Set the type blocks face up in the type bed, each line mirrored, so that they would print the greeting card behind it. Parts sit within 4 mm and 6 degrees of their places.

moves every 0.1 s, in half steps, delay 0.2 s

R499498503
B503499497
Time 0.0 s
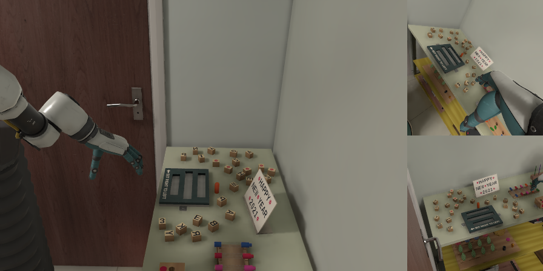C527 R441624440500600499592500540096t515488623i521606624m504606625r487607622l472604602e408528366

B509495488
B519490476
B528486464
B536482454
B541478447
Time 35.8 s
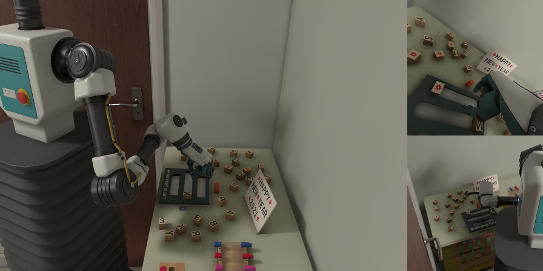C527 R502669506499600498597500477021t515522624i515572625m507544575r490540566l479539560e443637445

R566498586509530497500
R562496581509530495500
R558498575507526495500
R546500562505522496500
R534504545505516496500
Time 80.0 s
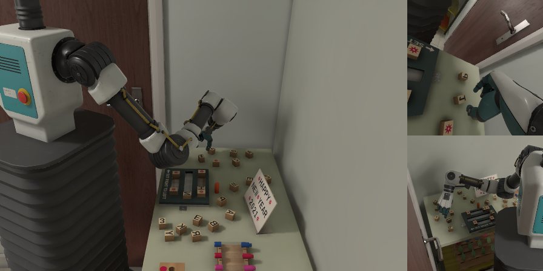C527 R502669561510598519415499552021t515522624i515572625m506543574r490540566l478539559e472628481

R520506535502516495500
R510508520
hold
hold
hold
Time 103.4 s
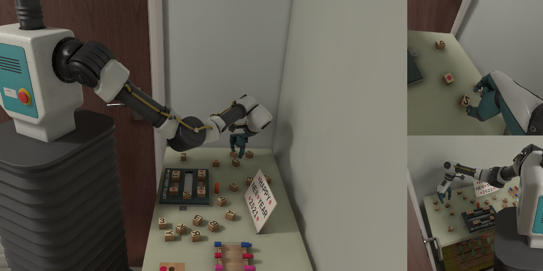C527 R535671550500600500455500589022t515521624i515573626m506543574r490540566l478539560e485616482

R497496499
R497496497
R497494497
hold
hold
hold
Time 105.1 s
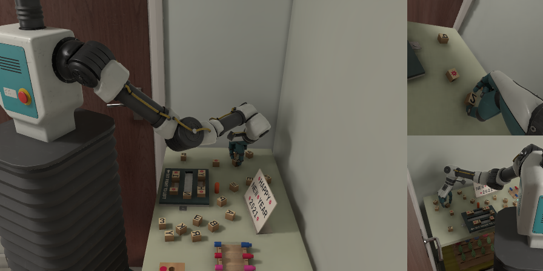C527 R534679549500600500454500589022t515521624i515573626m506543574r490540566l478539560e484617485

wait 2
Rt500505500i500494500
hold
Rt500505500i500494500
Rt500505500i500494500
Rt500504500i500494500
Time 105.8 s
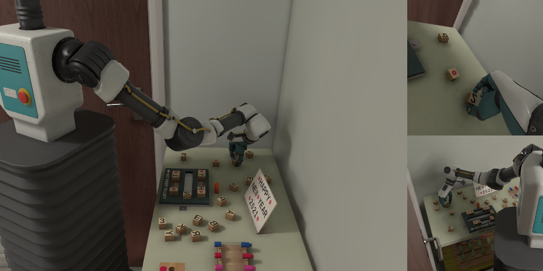C527 R534679549500600500454500589015t515525624i515568626m506543574r490540566l478539560e484617485

Rt500501499i500497499
Rt501506498i501493497m500500499r500501499l501500499
Rt501512497i502488496m500500497r500500497l501500497
Rt501516496i502486496
Rm500500497r500500497
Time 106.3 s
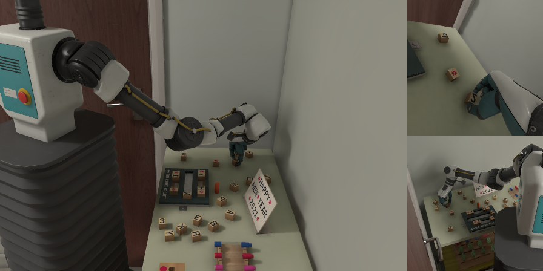C527 R534679549500600500454500589013t515526624i515565625m506543573r490540565l479539559e484617485

R497492499m500500497r500500497l501501497
R496484500m500500497
R495470498500498500500m500500497r500500497
R489454493500496500500m500500497r500501497l500500498
R472444483500486500500
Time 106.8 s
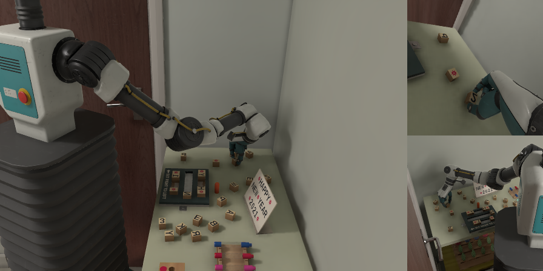C527 R534678549500600500454500589012t515528624i516565625m506544569r490540561l479540555e484617483

R449444466500474500500t502514496m500500497r500501497l500500498
R427454453500462500500
R414472442500456500500
R404486438499452503500m500501498r500501499l500501499
R403494434499450503500
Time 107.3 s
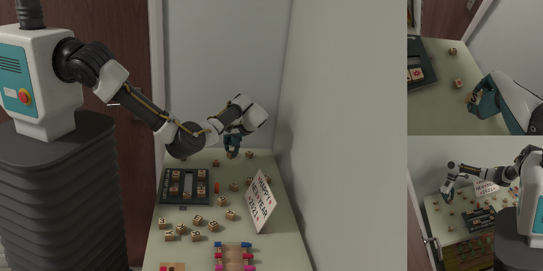C527 R524667543501600500438500579011t515528624i516565625m506544564r490541557l479540552e485616467

R403496436501448502500
R403498436500448500500r499502499l500501499
R402498436500448500500
R402498438499450503500
R405498439499450503500
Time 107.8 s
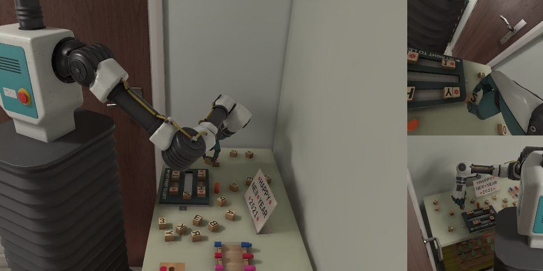C527 R502666527501600500412501547012t515528624i515565625m506545563r490543556l478541551e485611449

R409498440499452503500
R418500447500456500500
R433506459500464500500
R453510471500476500500
R473514484498486501500
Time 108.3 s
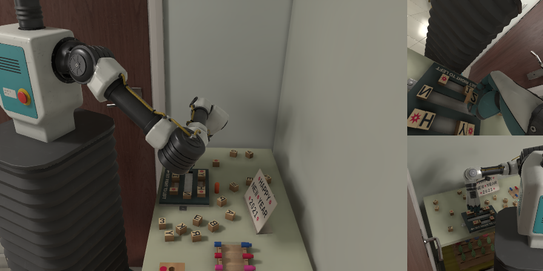C527 R480667513501600500400501509012t515528624i515565625m506545563r490543556l478542551e483606439

R487512494
R494506500
hold
hold
hold
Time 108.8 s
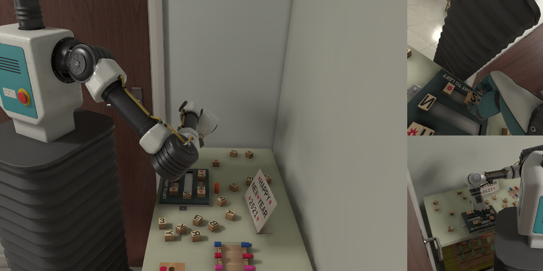C527 R475669509500600500400500500012t515528624i515565625m506545563r490543556l478542551e480610438

hold
R500498504
R500500506
hold
hold
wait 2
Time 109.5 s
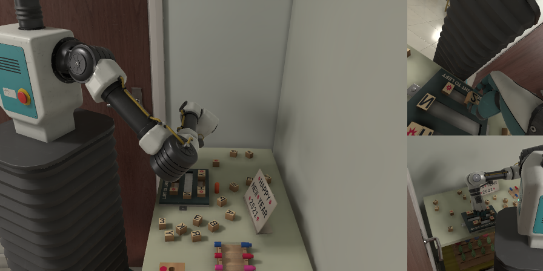C527 R475670510500600500400500500012t515528624i515565625m506545563r490543556l478542551e480611439

R499498498503498501500
R499500496
R499504496
R498508501
R498510501
R497510503
R499510503
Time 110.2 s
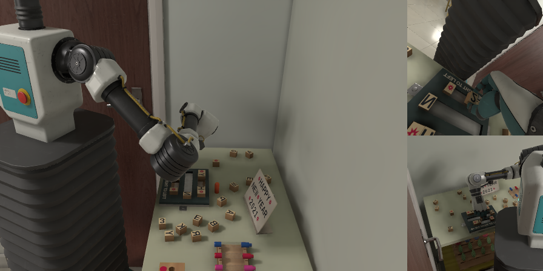C527 R475671509499600501400499499012t515528624i515565625m506545563r490543556l478542551e479611438

R499510503
R498510501
R498510501
R498510501
R499508503
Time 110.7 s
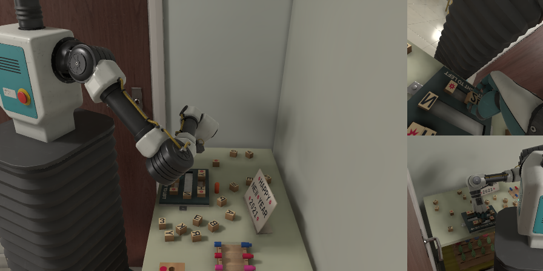C527 R475674509500600501400500499012t515528624i515565625m506545563r490543556l478542551e476614439

R499508503
R500506504
R497508503
R499506503
R499504503
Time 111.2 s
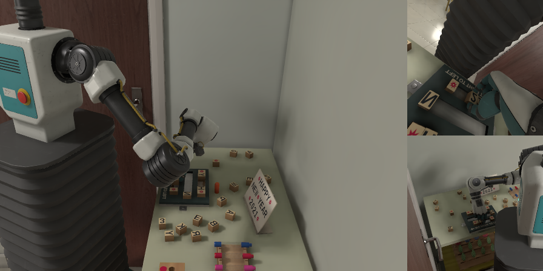C527 R475676510499600501400499499012t515528624i515565625m506545563r490543556l478542550e474617440

hold
hold
Rt500510498i501489497
Rt500503499i500496499
Rt500499500i500501500
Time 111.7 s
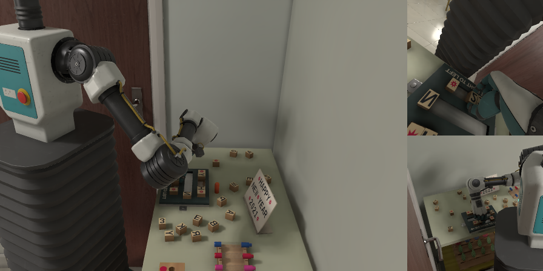C527 R475677510499600501400499499012t515528624i515565625m506545563r490543556l478542551e473618440

Rt500497500i500503500
Rt500495500i500505500
Rt500494500i500507500m500499505r500498504l500499504
Rt500494500i500507500m500498507r500499503l500499503
Ri500506500m500498508r500498507l501498506
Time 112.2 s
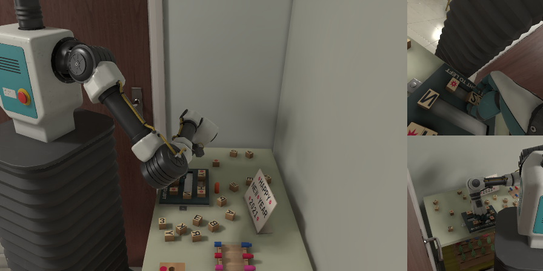C527 R475677510499600501400500499019t515523624i515569625m506544564r490543556l478541551e473618440

R498498501t500497500m500500506r500500504l501499503
R498490501m500501504r500499503
R501478502t500503500i500498500m500501503r500499504l501500503
R508462510502504499500t501509499i501492499m500501500r500499502l501500502
R521450518504508499500t501515498i501487498m500500497r500500498l500500499
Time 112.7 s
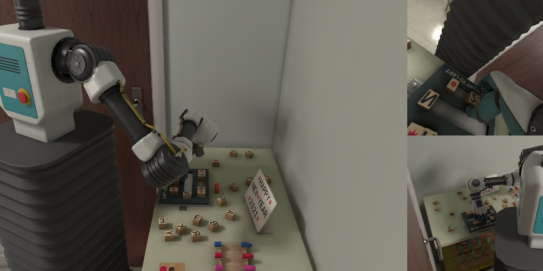C527 R475676510500600501400500499025t515519624i515575625m506543573r490541563l479539557e475617440

R548460538508518499500t500501500i500499500m500500501r500500501l500500501
R574476556513526500500t499495501i499504501
R590492569515534499500m500500502r500500502
R596496573516534496500m500500501r500500501
R596498573516536496500r500500501
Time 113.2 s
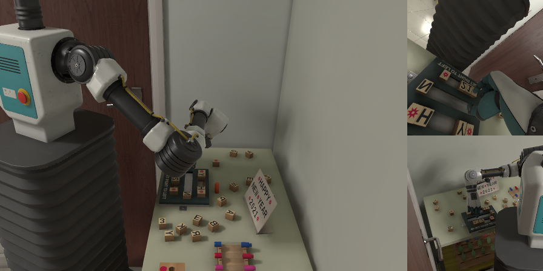C527 R488669519501600508401500515019t515523624i515571625m506543574r490540565l479539559e483609443

R596498573515536494500
R596498573514536493500
R596498573516534492500
R593498572515534490500
R594500574515536490500
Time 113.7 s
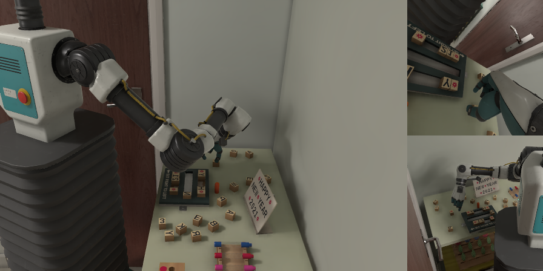C527 R512669537509598519410499544021t515522624i515572625m506543574r490540566l479539559e484615458

R594500574513536489500
R593498572512536487500
R589498572510534488500
R586498570510534488500
R574500562508530488500
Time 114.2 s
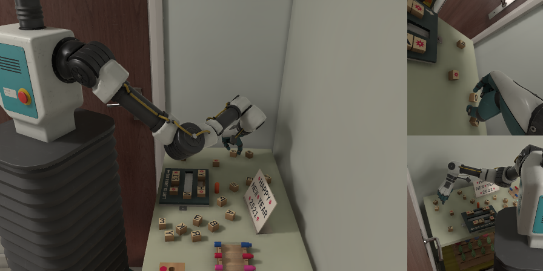C527 R536669555523594525427500568021t515522624i515572625m506543574r490540566l479539559e484617478

R559504549507524489500
R537508531505516492500
R520508518
R507504506500504496500
hold
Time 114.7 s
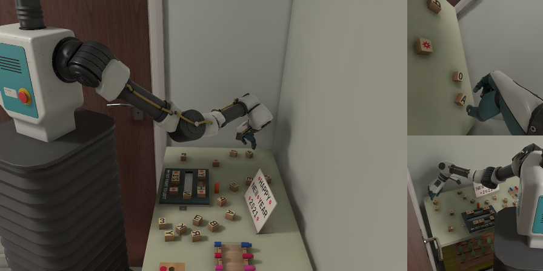C527 R550671566533591525440499580021t515522624i515572625m506543574r490540566l479539559e485614493

hold
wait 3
R497496497
R496494495
hold
hold
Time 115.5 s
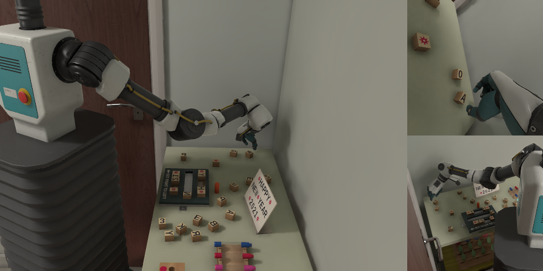C527 R550671566534591525440500580021t515522624i515572625m506543574r490540566l479539559e485614493

hold
R496502500
R496508500500498500500
R494518500
R496522501
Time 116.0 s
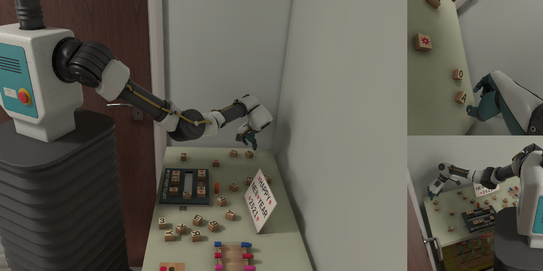C527 R550672566534591525440500580021t515522624i515572625m506543574r490540566l479539559e485614493

R496526500
R497524499
R495518498
R496512500
hold
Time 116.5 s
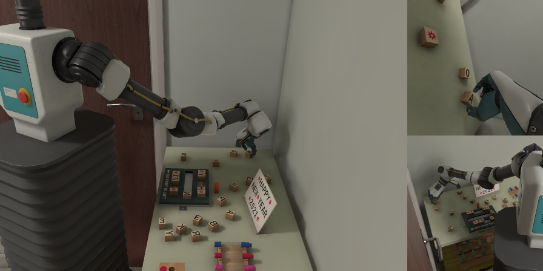C527 R550679566533591525440500580021t515522624i515572625m506543574r490540566l479539559e484613497

R496498500
hold
hold
hold
Rt500505500i500495500
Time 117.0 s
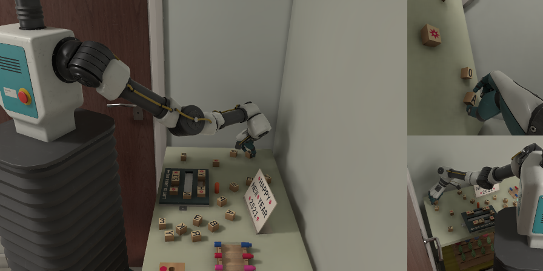C527 R550680566533591525440500580021t515522624i515572625m506543574r490540566l479539559e484612498

hold
Rt500505500i500495500
Rt500504500i500495500
Rt500504500i500495500
Rt500502499i500496499
Rt501508498i501492498m500500498r500500498l500500499
Rt501513496i502487496m500500497r500500497l501500497
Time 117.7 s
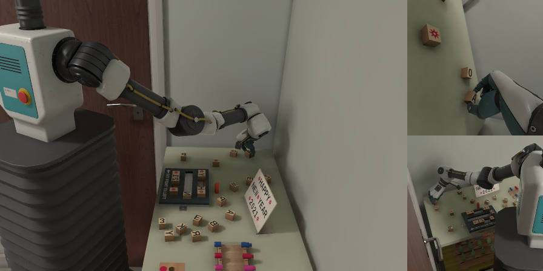C527 R550680566533591525440500580013t515527625i515566626m506543574r490540566l479539559e484612498

R497492499t502514496i502487496m500500497
R496484500t501515496i502486496m500500497r500500497
R495472498m500500497r500500497l501500498
R493460494500504500500m500500497l500500498
R491452486500510500500m500500497r500500497l500500498
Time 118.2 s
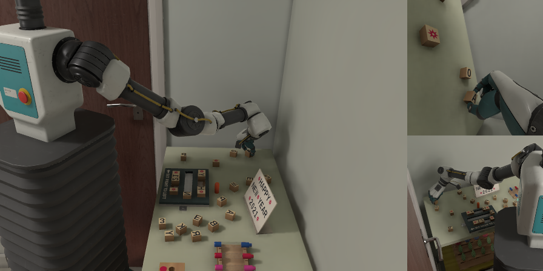C527 R550678566533591525440500580011t515528624i515565625m506543570r490540562l479539556e484613497

R483450478502518499500m500500497l500500498
R474456471502528499500m500500497r500501497l500501498
R468466467500534500500
R463478465500538500500m500500497r500501498l500501498
R463486463500542500500
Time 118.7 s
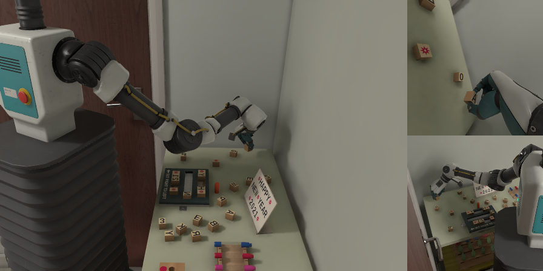C527 R546668561538591519454500589011t515528624i515565625m507543566r490541558l478540553e482620479

R460492462503544501500
R462494461503544501500m500501499r500501499l500501499
R461498459500544500500
R461498457500546500500
R457498454500550500500m500501500r499501499
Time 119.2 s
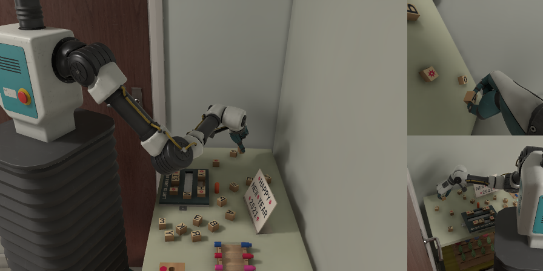C527 R537667551542591505488500599012t515528624i515565625m507544563r490542557l478541551e474625461

R454498451500554500500
R450498446500560500500
R449496442498566501500
R445496439498568501500
R445498437498570501500
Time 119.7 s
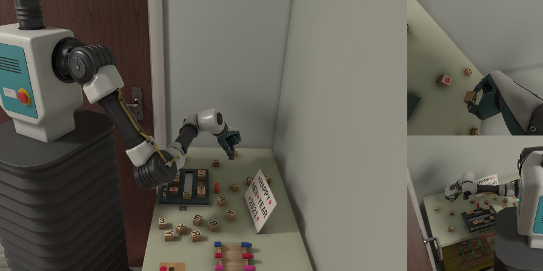C527 R526667538540591486534500594012t515528624i515565625m507545563r489542556l478542551e462631452

R447500437498570501500
R447498437498572501500
R446498435498572501500
R447498437498570501500
R448500436498570501500
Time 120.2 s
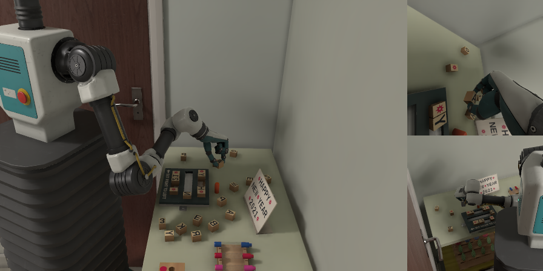C527 R513666521525591467580500560012t515528624i515565625m507545563r489542556l478542551e445639454

R449500438498568501500
R453502443498560501500
R461506453496550501500
R472512466496538501500
R482514481498524501500
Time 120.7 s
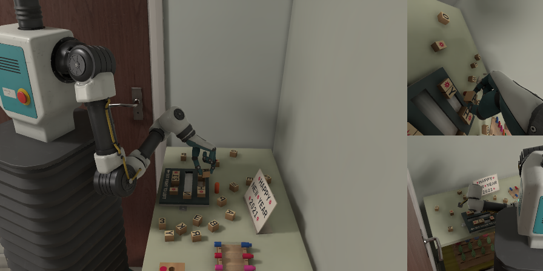C527 R501667506506591459599499512012t515528624i515565625m507545563r489542556l478542551e435642456

R490512491498512501500
R495506498
hold
hold
hold
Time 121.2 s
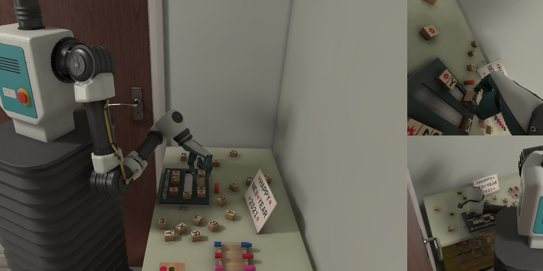C527 R499670503500590457600500500012t515528624i515565625m507545563r489542556l478542551e433642457

hold
R501498502
R501498504
hold
R500498504
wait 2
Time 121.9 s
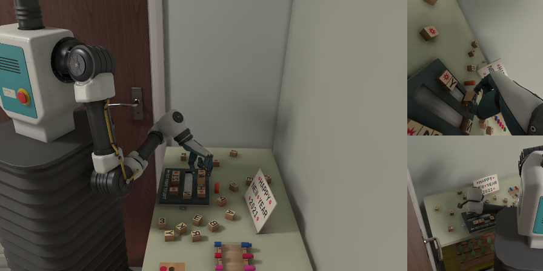C527 R499670503500590457600500501012t515528624i515565625m507545563r489542556l478542551e433642457

hold
R498498501500502500500
R500498500502504499500
R500502500
R500506500t503514497r500501500
R498510501
R499510503
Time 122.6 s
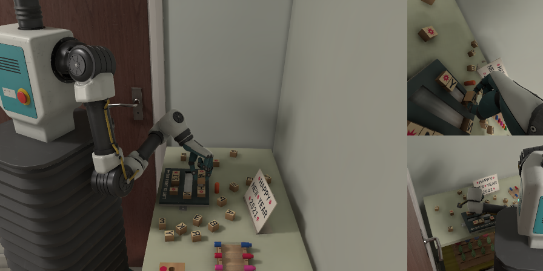C527 R499670503500591458600500499012t515528624i515565625m507545563r489542556l478542551e433642457

R499510503
R499510503
R498510501t500514496
R498508501
R498506501
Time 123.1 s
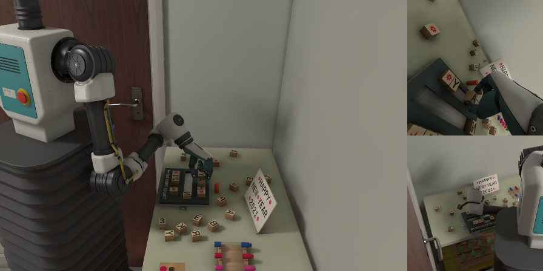C527 R499673503500591458600500499012t516528624i515565625m507545563r490543556l478542551e433642457

R499506503
R499506503
R498506501
R498508501
R497510499
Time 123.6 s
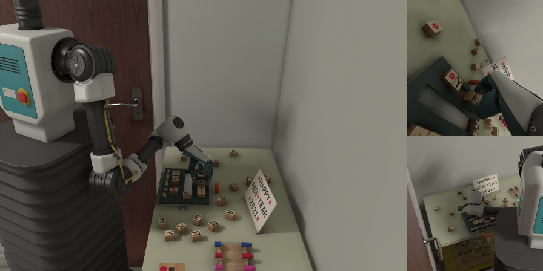C527 R499676503500591458600500499012t515528624i515565625m507545563r490543556l478542551e432642457

R498508501
hold
R498498501
hold
hold
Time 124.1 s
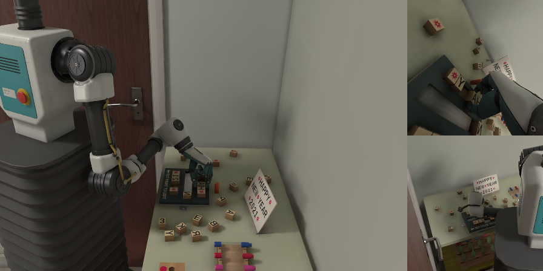C527 R499677503500591458600499499012t515528624i515565625m507545563r490543556l478542551e432642456

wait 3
Rt501510497i502489497
Rt500503499i500496499
Rt500499500i500501500
Rt500497500i500503500
Rt500495500i500505500
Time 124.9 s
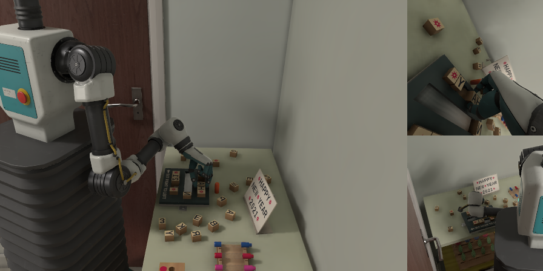C527 R499677503500591458600499499014t515527624i515566626m507545563r490543556l478542551e432642456

Rt500494500i500506500m500499505r500498503l501498504
Rt500496500i500506500m500499506r500499503l500499503
Rm500500506r500498506l501498506
R499496503i500503500m500500506
R499488503i500499500m500499505l500500502
